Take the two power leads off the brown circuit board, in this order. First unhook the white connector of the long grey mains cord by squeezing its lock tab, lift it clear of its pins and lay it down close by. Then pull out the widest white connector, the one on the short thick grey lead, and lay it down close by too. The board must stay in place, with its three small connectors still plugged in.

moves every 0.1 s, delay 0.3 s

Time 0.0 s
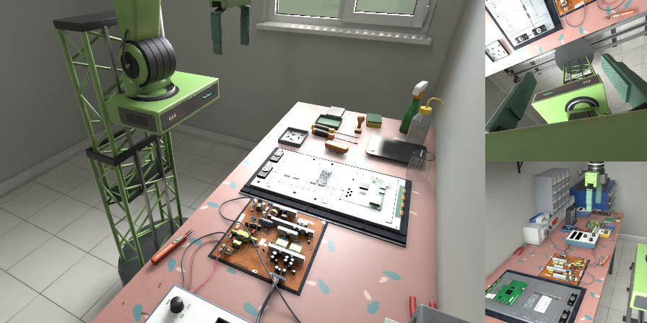C533 R491546456500600500443500418104e431394498

hold
B500503497
B500509489
B500518477
B500528466
B499537456
B497545447
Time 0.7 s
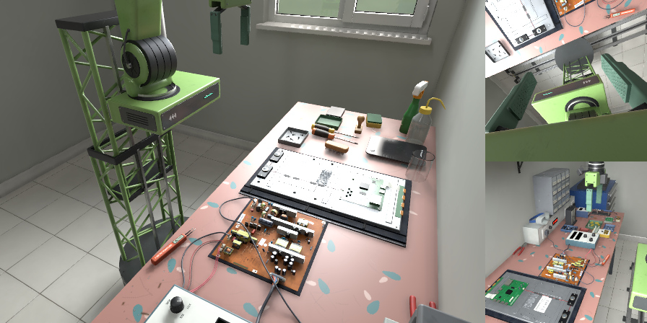C533 R491546456500600500439500421104e433394501

B494552439
B491557433
B488561428
B484563425
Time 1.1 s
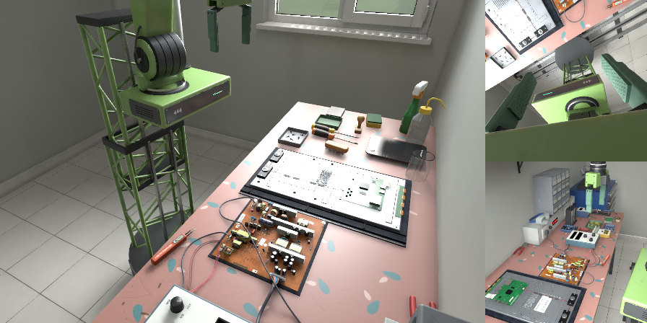C533 R490546461500600500428500430104e439394515

B480563423
B477562424
B474559426
B472553430
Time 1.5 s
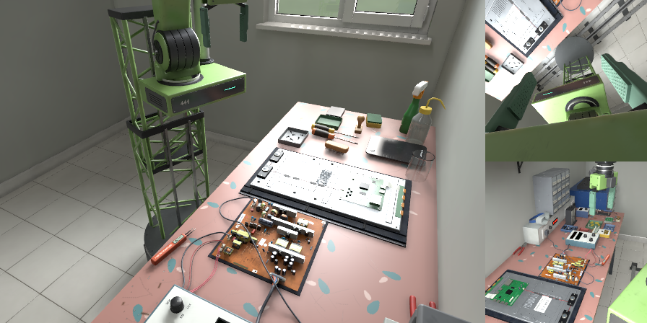C533 R485546473500600500414500448104e448394536

B471547435
B472540442
B476533450
B480526460
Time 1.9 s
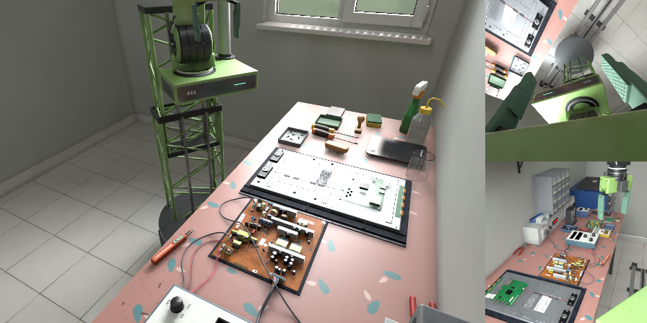C533 R478546488500600500405500468104e456394558

B484518470
B489511481
B495504492
hold
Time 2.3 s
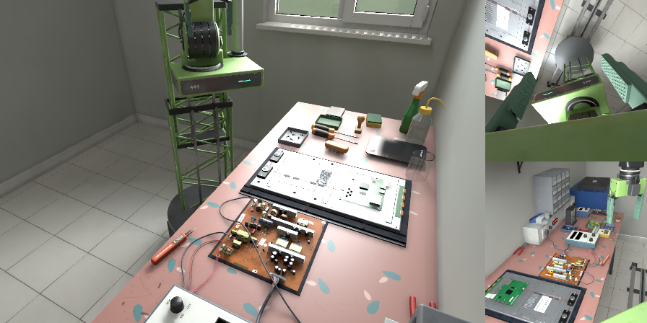C533 R473546498500600500402500481104e460394570

hold
hold
hold
hold
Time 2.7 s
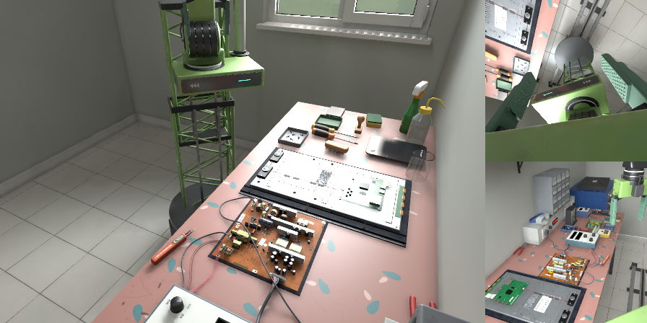C533 R472546499500600500402500482104e460394571

hold
R500506490498501500500
R500513478496502501500
R500520464494503501500
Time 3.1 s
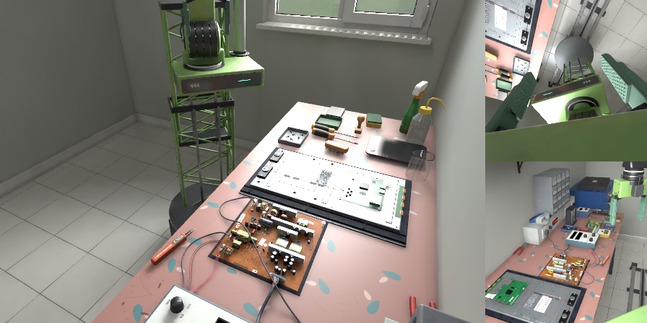C533 R472546499500600500402500482104e460394571

R500525456493504501500
R498529454492505500500
R498531454492506499500
R498532457492506499500
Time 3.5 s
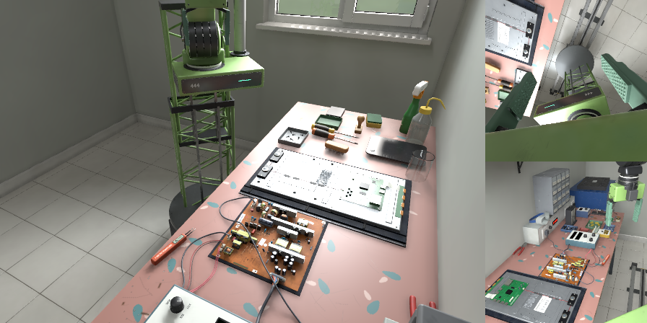C533 R472556482498600491401497488104e463396554

R499534458493505498497
R500536459493505496500
R499537461493505495486
R501538464494505495500
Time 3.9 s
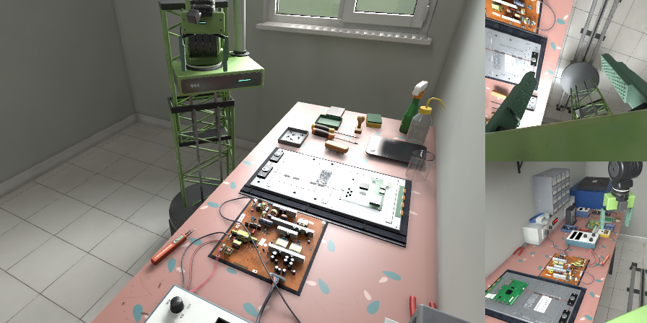C533 R471569466499598482400498495103e465403527

R503538467495505494484
R504540470495505492500
R506543473495505490483
R508545475496505490500
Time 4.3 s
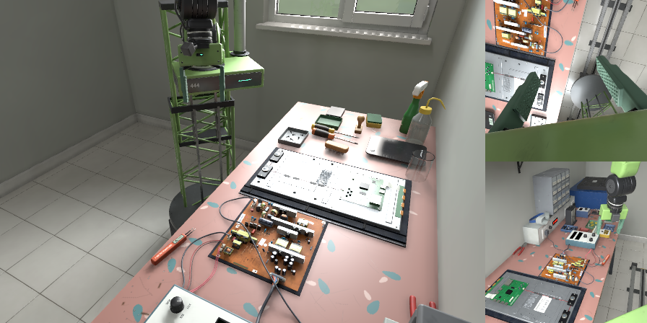C533 R472586450505596474400506503082e466414500

R510545477497505489481
R511544481497505487500
R513544484498505486500
R516543488499505486486
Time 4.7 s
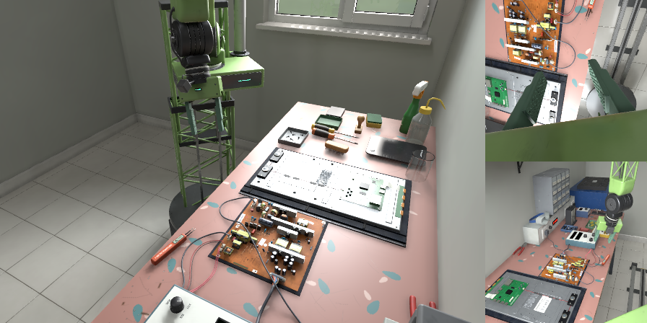C533 R476608437519592467403524511052e464432474

R518542491499505485500
R520539493499505483481
R522536496500505482500
R523532500501505482493
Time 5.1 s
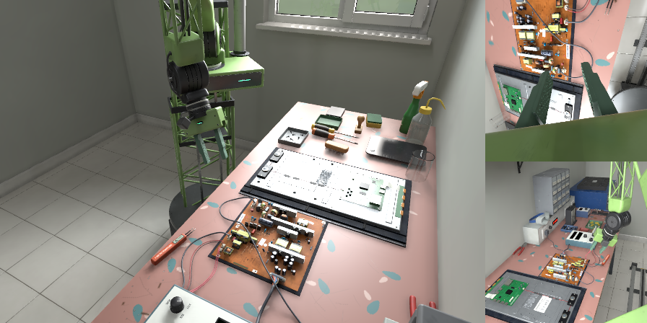C533 R482624433533587464411541517038e461454450

R524528502502505482500
R524524504502504482500
R525522507503504483500
R521523510504502487500
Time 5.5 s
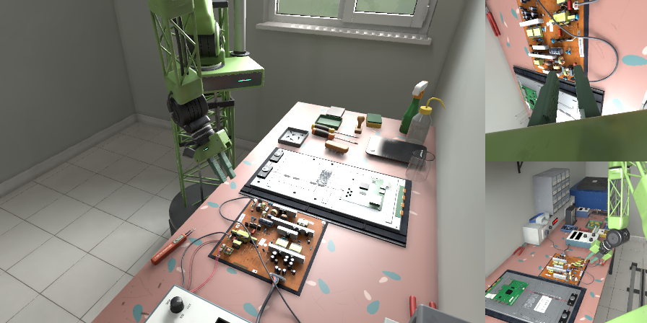C533 R492639432552576461426563524023e459477434

R515526513504500494500
R509524513504499498500
R506518510503499499500
R503510506502499500500
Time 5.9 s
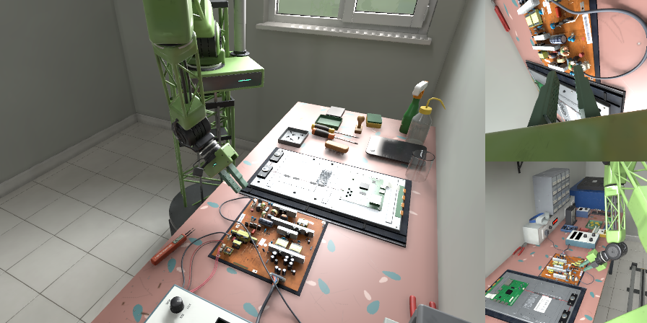C533 R501650436564567463440574530023e461497423

R502504503
hold
hold
hold
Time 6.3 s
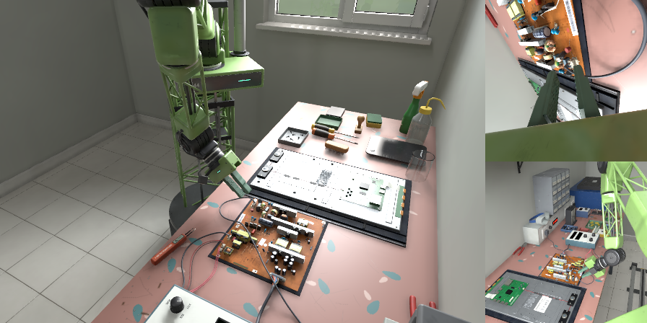C533 R503655439565568466440573532023e463503421

R506510495
R512519490
R512517491
R508509495
R505505498
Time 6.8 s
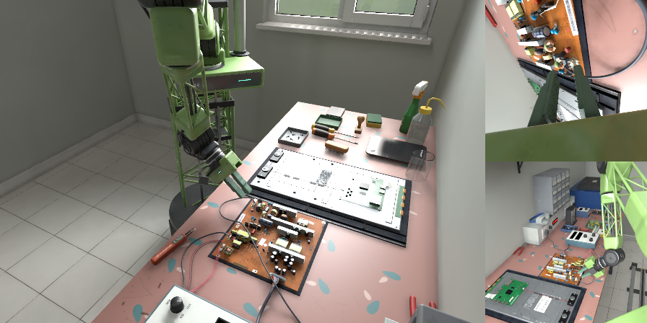C533 R506659437565568466440573532023e466507420

R505504499
R504501500
R504501501
R502503501
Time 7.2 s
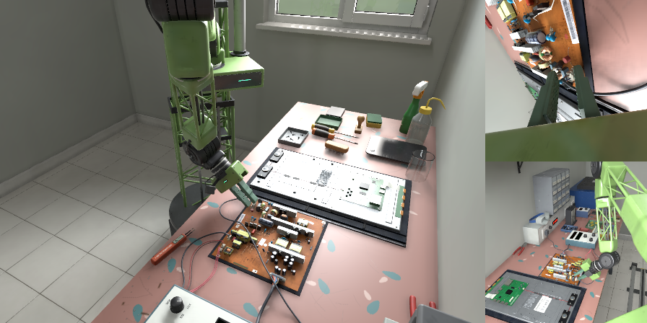C533 R508662435565568466440573532023e470509419

R501504501
hold
R501504500500500500491
hold
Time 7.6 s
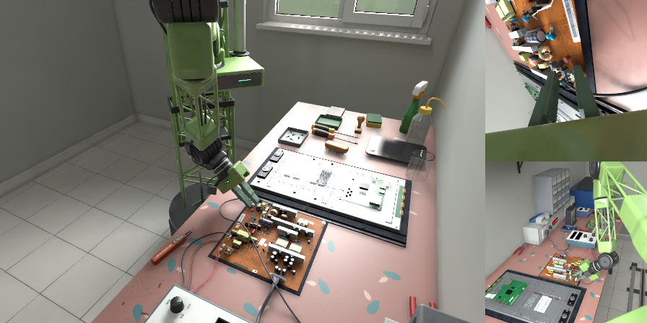C533 R509662435565568466440573532022e471510419

hold
R501502500
R501502500503500498500
R501502500509500495496
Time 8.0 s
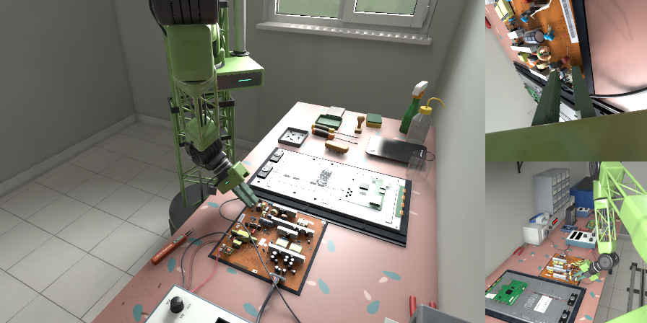C533 R509663436565568466440573532016e471511419

R501502500513500493500
R501501500515500493500
R501500499515500492500
R500499499515501492500
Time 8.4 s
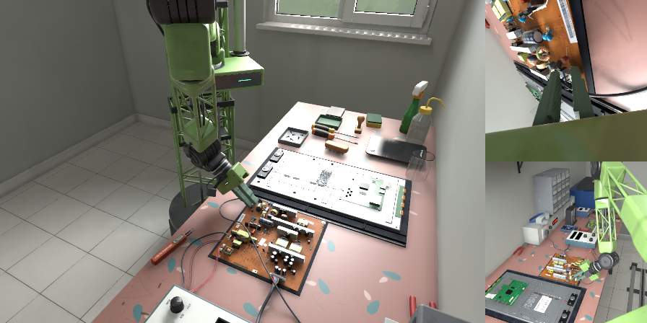C533 R509663436568568472443573538016e467509419

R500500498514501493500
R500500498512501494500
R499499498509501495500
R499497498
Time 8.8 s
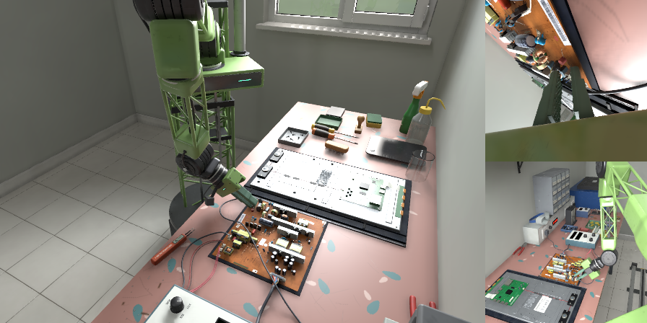C533 R509662436576564488451569553016e462509419

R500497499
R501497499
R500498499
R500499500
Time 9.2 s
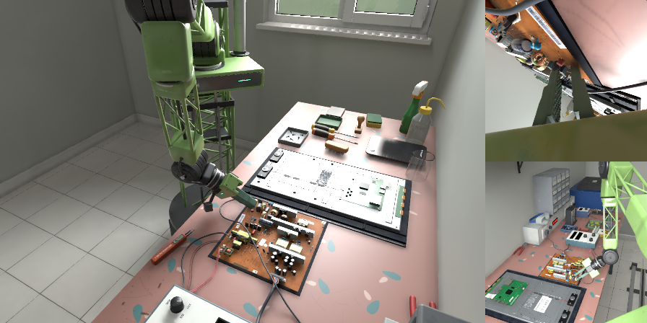C533 R509662436579562494454565560016e460509419

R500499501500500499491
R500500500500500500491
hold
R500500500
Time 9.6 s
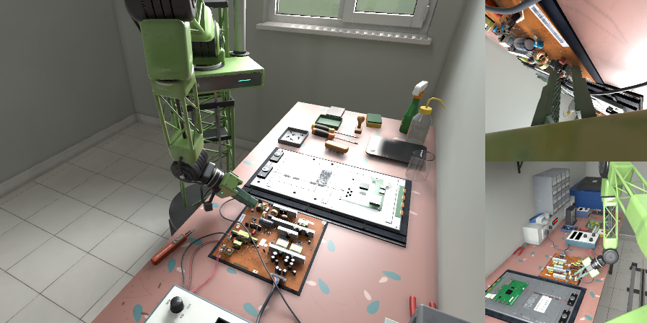C533 R509661436579561494455565561018e459509419

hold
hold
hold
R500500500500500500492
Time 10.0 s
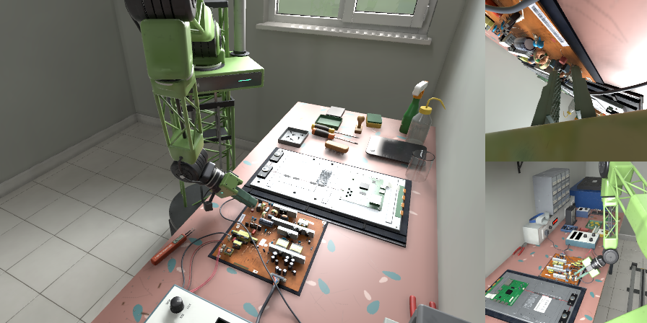C533 R509661436579561493455565561018e459509419

R500500500500500500491
R500500500
hold
hold
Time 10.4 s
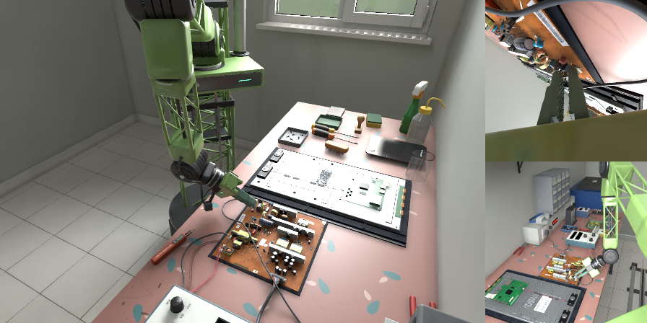C533 R509661436579561494454565561009e459509419

hold
hold
R500495500
R500491501
R499490502499498503500
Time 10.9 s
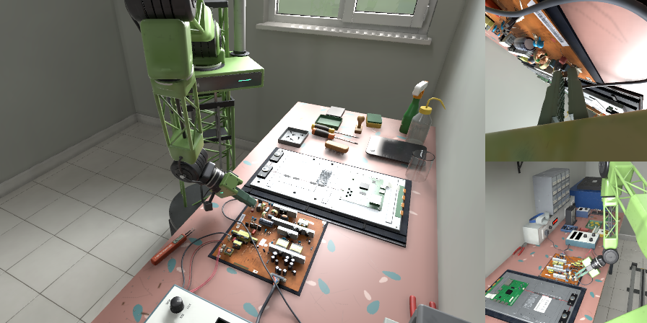C533 R509661436579561494454565561008e459509419

R497493503498495506500
R495495505497493510500
R493498506495492513500
R492500508495491514500
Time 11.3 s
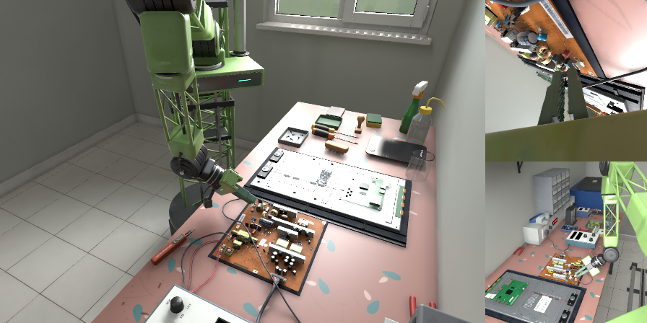C533 R509658437576564495450564558008e461503421

R491502508495491514500
R491504508495491514500
R492505508495491514500
R492507507495491514500
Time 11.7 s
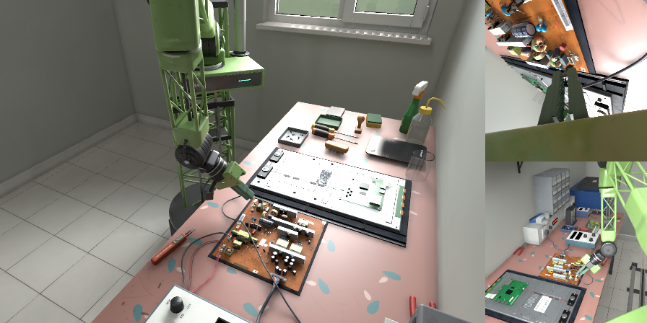C533 R506657439564576499433557547008e466493425

R492508506495491514500
R492509505495491514500
R492509505495491514500
R493509504495491514500
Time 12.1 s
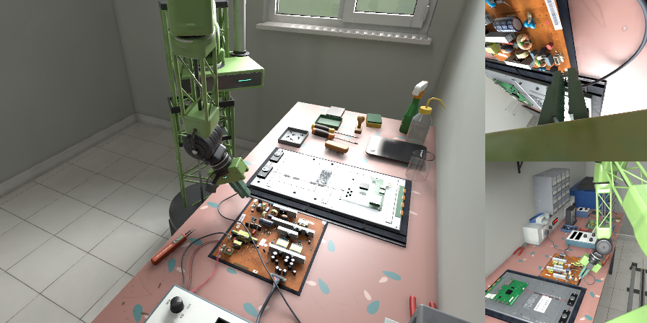C533 R502660443545589500415543531008e475489428

R494509502496492513500
R495509502497494509500
R497509501498496506500
R498508500
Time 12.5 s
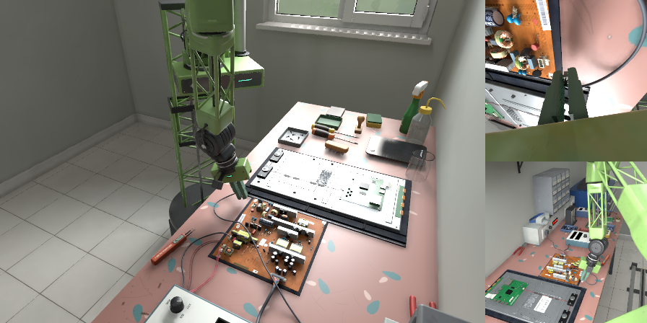C533 R499664445528596499406528518008e485489430

R500507500
hold
R500506500500500500518
hold
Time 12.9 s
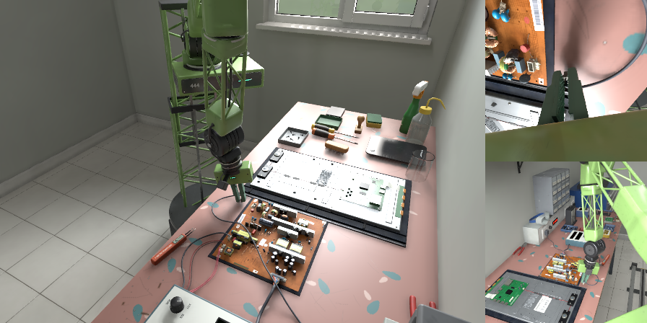C533 R498667445521598498403521512008e488491429

hold
hold
hold
hold
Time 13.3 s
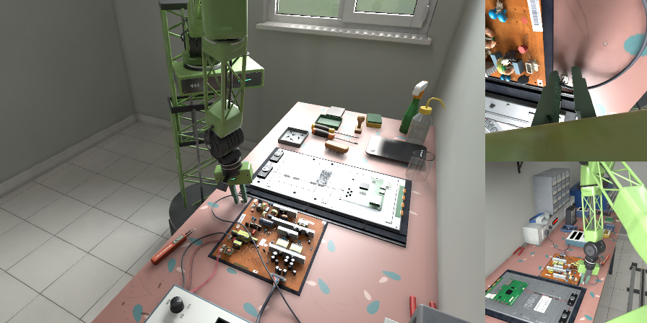C533 R498667445521598498403521512025e488491429

hold
R498495499
R498487497
R502478491499501500500
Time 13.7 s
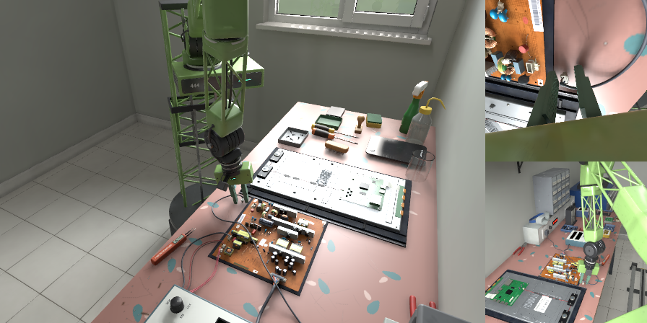C533 R498667445520598497403521512025e488491429

R508473484499502501506
R515476478500504503500
R521482472501504505500
R523488467501505506506
